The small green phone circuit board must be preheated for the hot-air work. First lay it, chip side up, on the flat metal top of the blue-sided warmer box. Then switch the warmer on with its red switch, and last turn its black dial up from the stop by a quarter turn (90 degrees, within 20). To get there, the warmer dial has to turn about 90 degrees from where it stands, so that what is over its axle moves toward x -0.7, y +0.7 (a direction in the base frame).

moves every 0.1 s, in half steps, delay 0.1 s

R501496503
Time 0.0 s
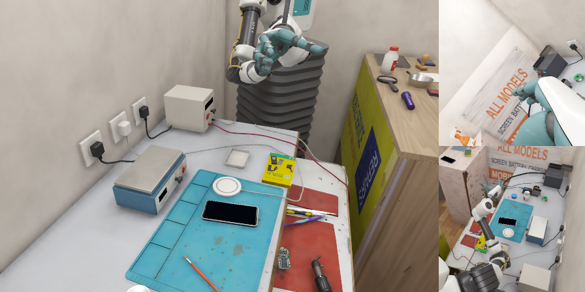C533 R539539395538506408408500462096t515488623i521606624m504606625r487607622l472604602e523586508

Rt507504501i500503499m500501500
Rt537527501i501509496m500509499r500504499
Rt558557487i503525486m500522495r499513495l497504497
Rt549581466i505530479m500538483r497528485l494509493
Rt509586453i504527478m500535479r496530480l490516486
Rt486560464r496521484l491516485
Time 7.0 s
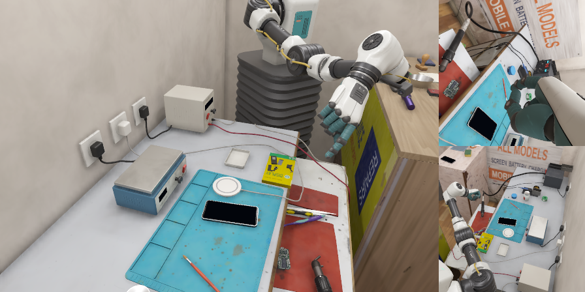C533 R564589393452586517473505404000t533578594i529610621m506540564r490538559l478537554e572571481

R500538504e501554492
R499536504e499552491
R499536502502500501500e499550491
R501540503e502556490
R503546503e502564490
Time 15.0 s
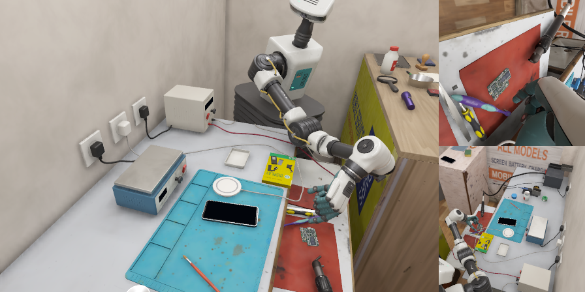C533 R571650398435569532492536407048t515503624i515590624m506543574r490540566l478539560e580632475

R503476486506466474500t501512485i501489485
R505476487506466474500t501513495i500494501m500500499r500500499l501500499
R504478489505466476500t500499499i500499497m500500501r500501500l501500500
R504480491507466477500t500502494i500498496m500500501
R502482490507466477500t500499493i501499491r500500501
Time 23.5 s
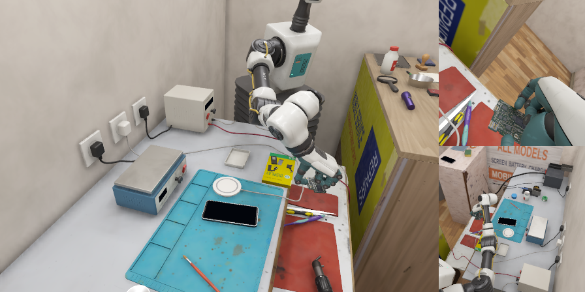C533 R566626393500600499599500490025t516519607i516574608m506545565r490542558l478542552e541606467

R501454503e508428507
R503456503e508428507
R503454503e508426507
R500454504e506424507
R500452504499500502500e507418505
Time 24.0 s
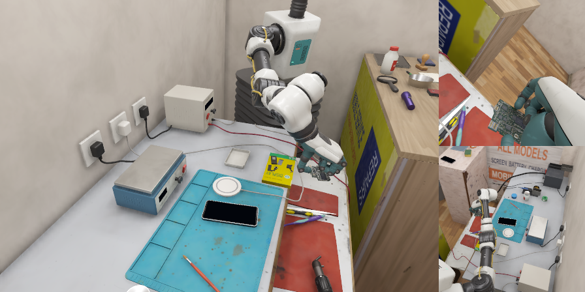C533 R567614393501600499599499490025t516519607i516574608m506545565r490542558l478542552e543586469

R500454504e509416505
R502460505e509412505
R500474504502500501500e505426504
Re504454501
hold
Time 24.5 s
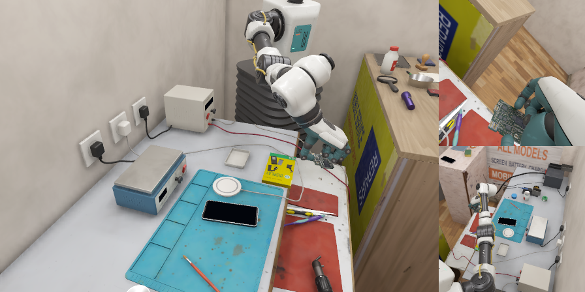C533 R567606393500600499600500490025t516519607i516574608m506545565r490542558l478542552e545569471

hold
hold
hold
hold
R484496509500516500500
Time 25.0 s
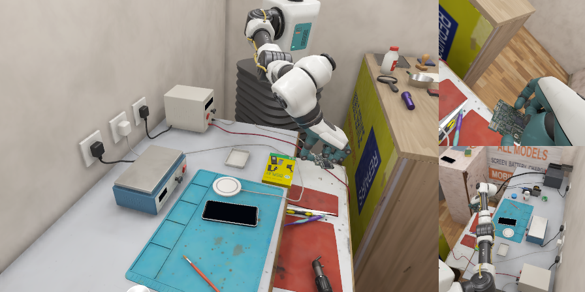C533 R567606393500600500600500490025t516519607i516574608m506545565r490542558l478542552e545569471

R465498512500530500500
R451500516502538501500
R451498516503538499500
R456498515504536500500
R456500515504538500500
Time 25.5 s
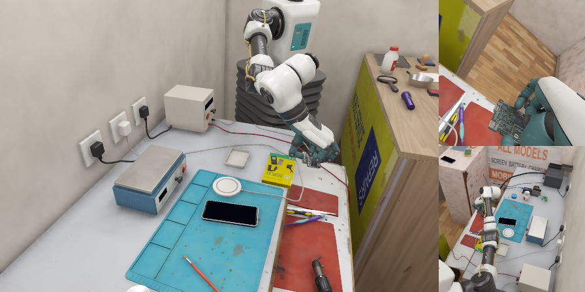C533 R559607395500600501595500469025t516519607i516574608m506545565r490542558l478542552e536583474

R454498514504538500500
R454500514503538499500
R452498514503538499500
R454498513504538500500
R455498511505538498500
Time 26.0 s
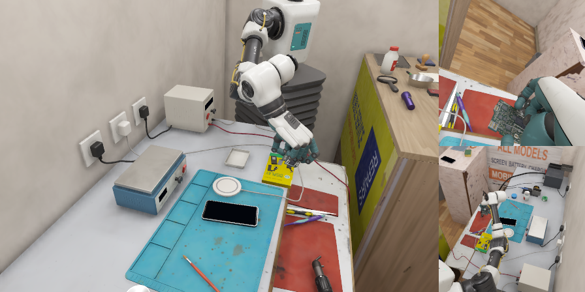C533 R546608398501600504579501438025t516519607i516574608m506545565r490542558l478542552e521593481

R455498511505538498500
R451498509505540498500
R451496509505540498500
R451496509505540498500
R452494507505540498500
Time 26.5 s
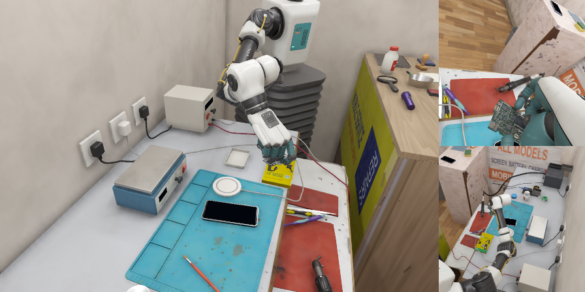C533 R535608399506600507554503416025t516519607i516574608m506545565r490542558l478542552e510595487

R450494507505542498500
R448494506505542498500
R448494508505542498500
R448494506505542498500
R448494506505542498500
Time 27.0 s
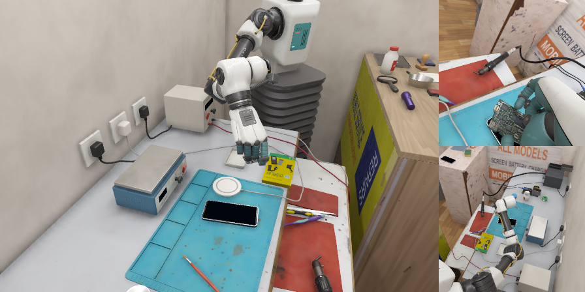C533 R523608400511599509522507403025t516519607i516574608m506545565r490542558l478542552e501594491

R448494506505540498500
R448494508505542498500
R448496508505542498500
R448496508504542500500
R445496509504540500500
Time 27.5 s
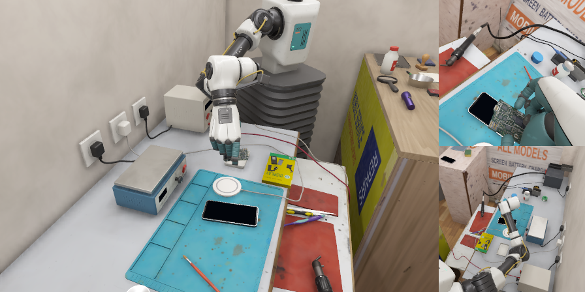C533 R510608401516598509488511401025t516519607i516574608m506545565r490542558l478542552e495591494

R447498510504540500500
R447500510504540501500
R449502510504540501500
R446502512503540503500
R447502514503540503500
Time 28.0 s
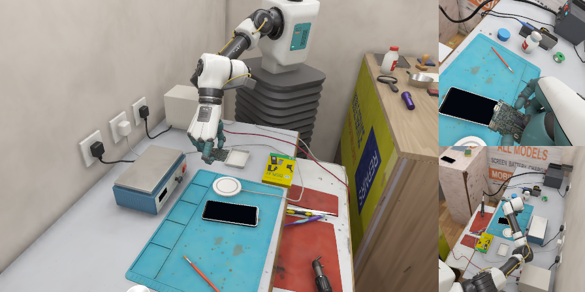C533 R499608402519598507459514410025t516519607i516574608m506545565r490542558l478542552e491590496

R449504515502538505500
R449506515502538505500
R449506515502536505500
R450508517504536506500
R450510517503536508500
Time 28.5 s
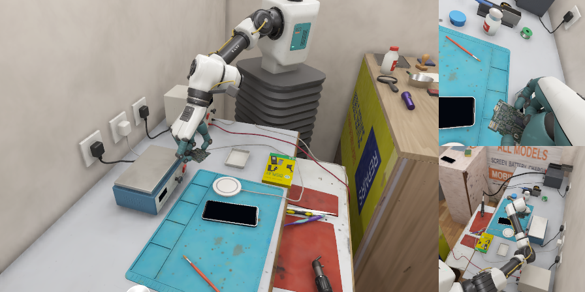C533 R486610405517598503432514428025t516519607i516574608m506545565r490542558l478542552e489588498

R450514517503536510500
R450514519501534509500
R449516521501534509500
R446516522501534509500
R446520524503534510500
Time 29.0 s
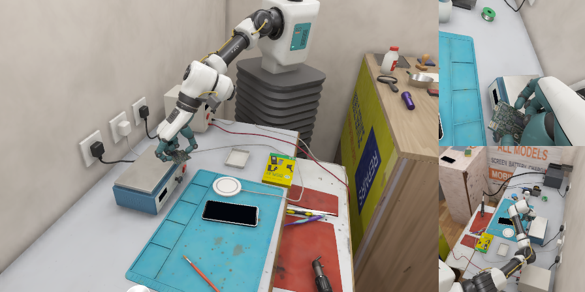C533 R471615409511599500412510454025t516519607i516574608m506545565r490542558l478542552e488589499

R446520524502534511500
R446522524502532511500
R446522524500534511500
R443520525501534509500
R448518523502532507500
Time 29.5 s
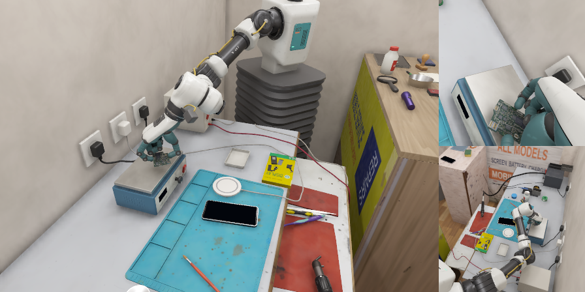C533 R458621413503600500402503480025t516519607i516574608m506545565r490542558l478542552e490591498

R466510517500520504500
R486504509
R498496506499502502500
hold
hold
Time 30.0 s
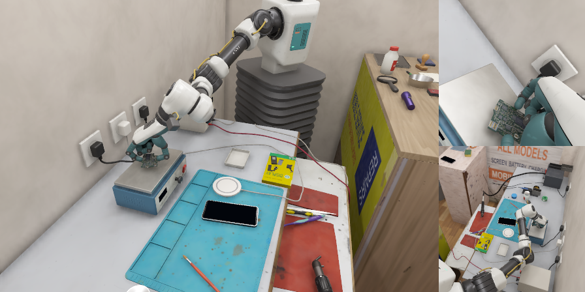C533 R451623416500600500400500492025t516519607i516574608m506545565r490542558l478542552e490591498

hold
R503508499i501495498r500501499
R501518496
R503522499
R502514501
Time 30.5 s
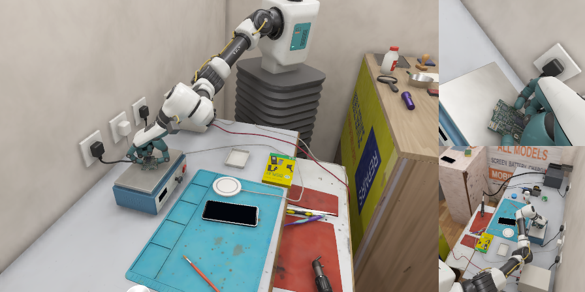C533 R451626415500600500400500492025t516519607i517574607m506545565r490542557l478542552e493592496

hold
Rt500503500i500497499
Rt500501500i500499500
Rt500499500i500501500
Rt500497501i500503500
Rt499496502i499504500
hold
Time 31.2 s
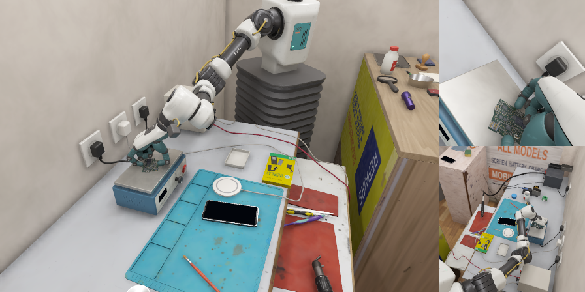C533 R451627415500600500400500492027t516518607i517576607m506545565r490542557l478542552e493592496

Ri500502500
R502500505t499496502
hold
Rt500495502
Rt499495502
Rt499494502
R505502504t499494502
hold
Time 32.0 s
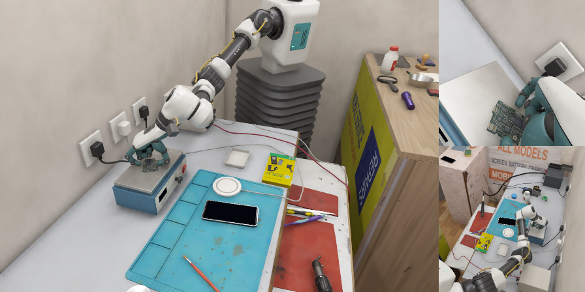C533 R451627415500600500400500492031t516516608i516578607m506545565r490542557l478542552e493592496

Rt499494501
Rt499493501
R505498504
R505488504
R514476503
R527462502504498501500t500499500i500500501m500500501r500500501l500500501
R540458502507494503500t501504499m500499505r500499504
R545466505511490504500t500505499m500500506l501497503
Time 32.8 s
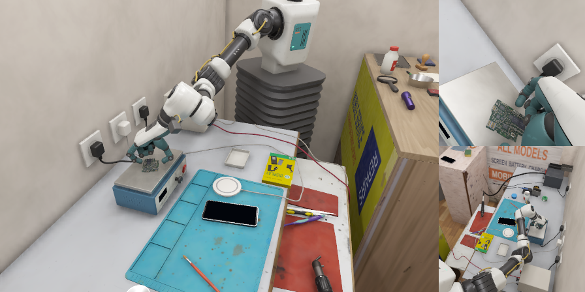C533 R454623415500600501400500492036t515510609i516579608m506545565r490542558l478542552e494592495

R547476507512488507500m500500506l500499503
R546488509515484510500m500500504r500500502l500499502
R546494509517480513500t500500499m500499503r500500502l500500502
R545500506517476513500r500500502
R545502505516474515500r500500502l500500502
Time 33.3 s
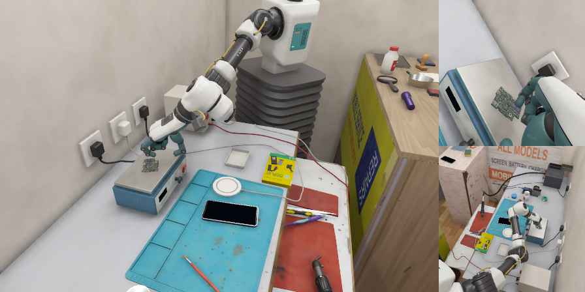C533 R463619416492599511402495481031t516515608i516578608m506544573r490541562l478540556e498595494

R548506503517470517500r500500502
R551508502518468520500l500500502
R551510502520466521500r500499501
R547510505520468521500r500499501l501500501
R547512507520470521500
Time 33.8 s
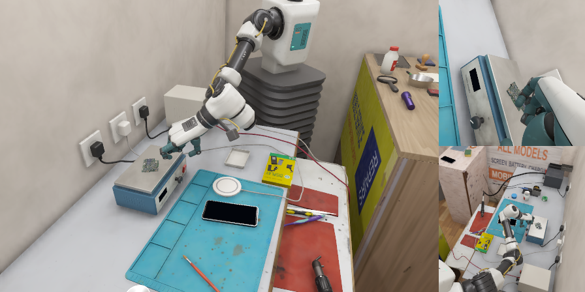C533 R474621417474594521411486456031t516515607i516578608m506543574r490541565l478540559e506603495

R545512511521472519500r500500501l501499501
R544512515521474519500
R540512519523478518500
R533514526525484514500
R525518529525490512500
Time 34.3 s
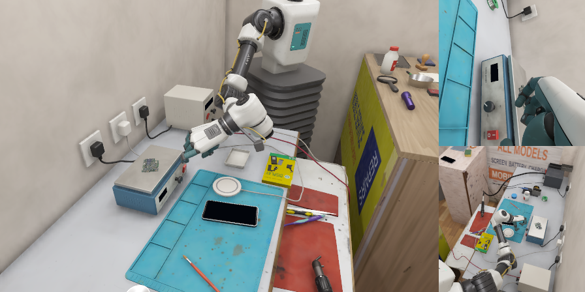C533 R484624420452583530428483433031t516515607i516578608m506543574r490540566l479539560e515612499

R518524531526494510500
R512530530527498508500
R506534530526500506500
R499542530525500503500
R494548528525500503500
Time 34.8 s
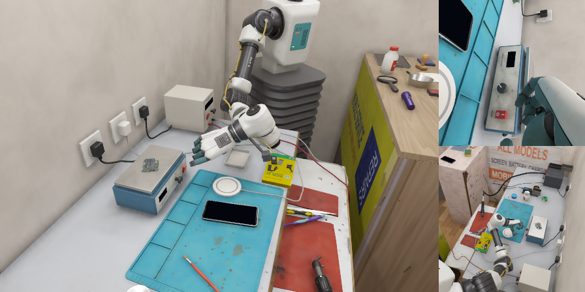C533 R487631427446572543432492428031t516515607i516578608m506543574r490540566l479539560e519615501

R492542521520500503500
R497522514
R500504506
R501496503
hold
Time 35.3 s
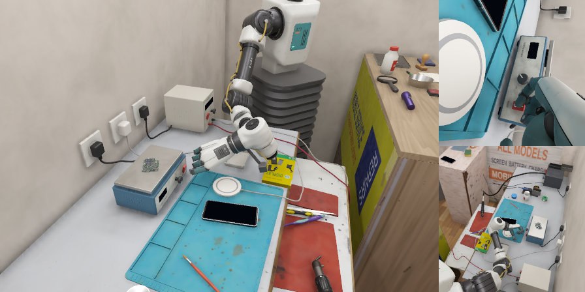C533 R486639431444564552432500427031t516515607i516578608m506543574r490540566l479539560e520617502

R497494503
R472490511
R450486519
R455488517
R484494509
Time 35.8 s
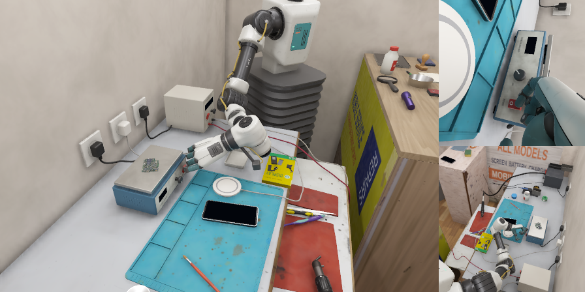C533 R480637433444565552432500427030t516515607i517577607m506543574r490540566l479539560e515616504

R518500498i499502501
R545504489
R565494480
R571484478
R551482485
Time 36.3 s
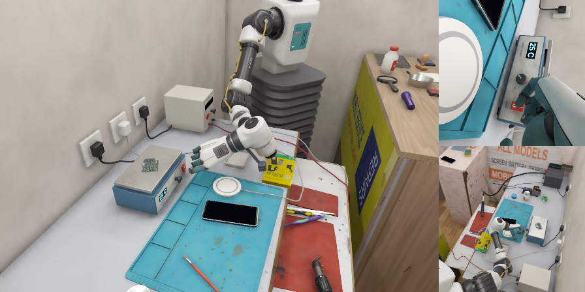C533 R487637430444565552432500427031t516515607i516579608m506543574r490540566l479539560e519616502

R524490494
hold
hold
hold
hold
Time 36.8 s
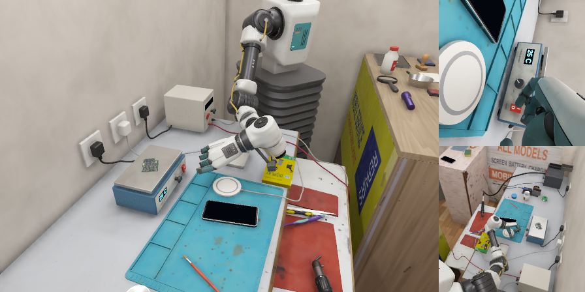C533 R492636429444565552432500427031t516515607i516579608m506543574r490540566l479539560e525616499

hold
hold
R501498503
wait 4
Rt501499504i499503505
Rt502492512i498511513
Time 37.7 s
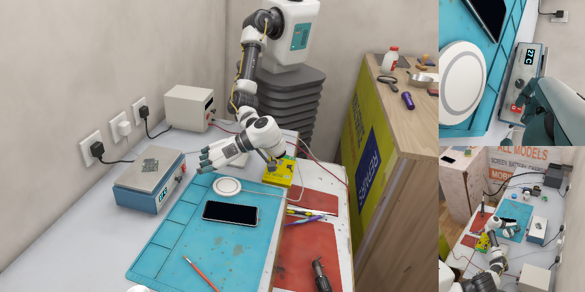C533 R492636429444565552432500427032t516514608i515580610m506543574r490540566l479539560e525616500

Rt501483515i499520514
Rt496477510i501521508
Rt499482504
Rt501491501i501505500
Rt500496499
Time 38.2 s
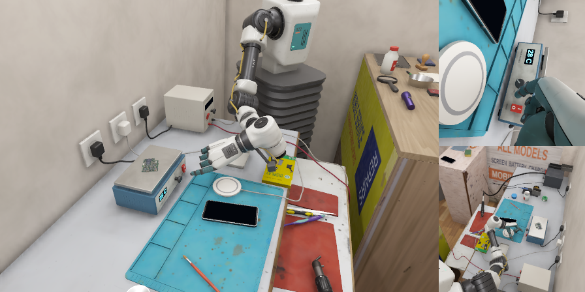C533 R492636429444565552432500427071t516489623i515605623m506543574r490540566l479539560e525616500

Rt499499500
hold
hold
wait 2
R495496492513492499500t500511501i500484502
R487496482526484499500t500513501i500482502
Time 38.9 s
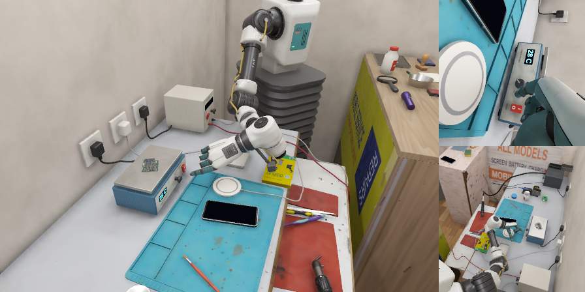C533 R492636429444564552432500427071t515488623i515605624m506543574r490540566l479539560e525616499

R481496476533480498500t500514501i500485501
R481496476533478498500i500488500
R480494475534478496500i500488500
R481494478533478498500t500503498i500488500
R481496478533478498500t500509500i500489500
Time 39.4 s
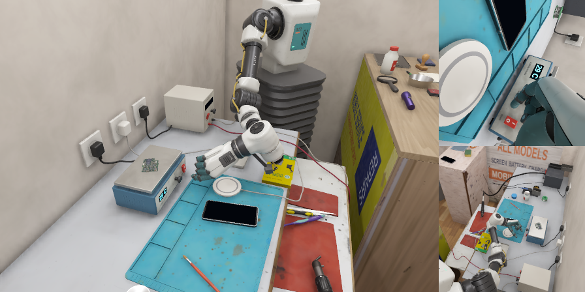C533 R488636423437552558444520420043t515504625i515581626m506543574r490540566l479539560e527611494

R483496478533478498500t500511500i500495500
R481496476533478498500t500511500i500496500
R481496478533478498500t500510500
R481496478533478498500t500501500i500496500
R483494478533478498500t501509498i501488497m500500499r500500498l500501498
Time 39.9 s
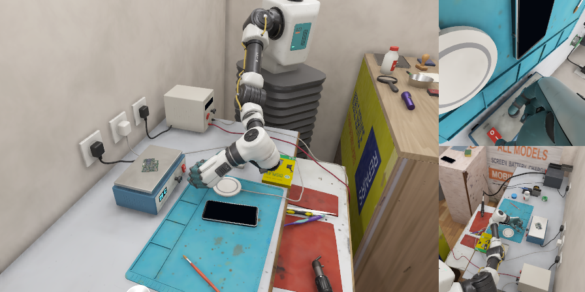C533 R483635417427536558459544421024t515518625i515571626m506543574r490540566l479539560e531603486

R483494478534478496500t500503499i500497499m500500501r500500499l500501500
R482496480531480497500t501513498i501491498m500500499r500500498l500500499
R479502492520486497500t499501501i499507502m500501501r500500501l500500501
R477508504i499506501
R473514513i499507501m500500501
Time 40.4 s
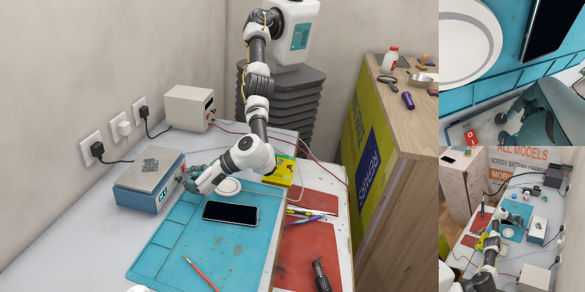C533 R477635411419523553472565430013t515527624i516565625m506544574r490540565l479539559e535589477

R475512516
R484508513t500499500
hold
hold
hold
